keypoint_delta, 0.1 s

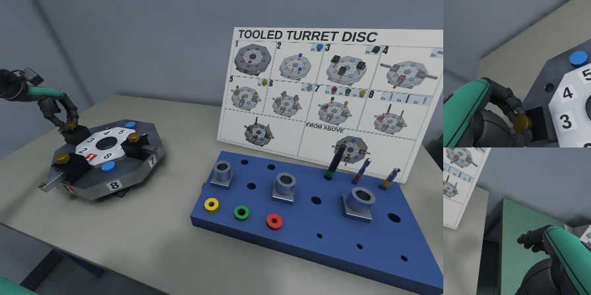R 473 79 85, -1 100 0, 67 0 74, 96, tips 15 -12 123, 21 106 124, 4 106 125, -13 107 122, -28 104 102. L -478 287 479, -1 100 0, -6 0 -100, 19, tips 19 -29 124, 23 -63 125, 5 -61 125, -10 -43 56, -22 -42 51. Base. Head 17 32. Camera 385, -3 65 76, 100 4 0

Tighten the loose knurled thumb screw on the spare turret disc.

R501500500 L500500500501501515498501485t491469487i498516494m501515492r500501500l500500500 B500500500
